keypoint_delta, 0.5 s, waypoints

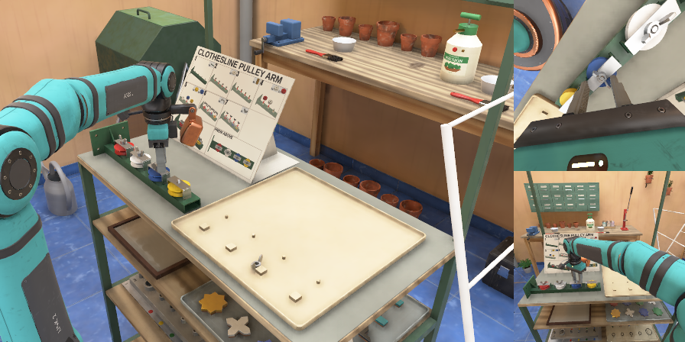R -235 595 1084, 0 100 0, -14 0 99, 39. Camera 667, 1 49 87, 100 -2 0

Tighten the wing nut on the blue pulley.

R489501505504499493500499509
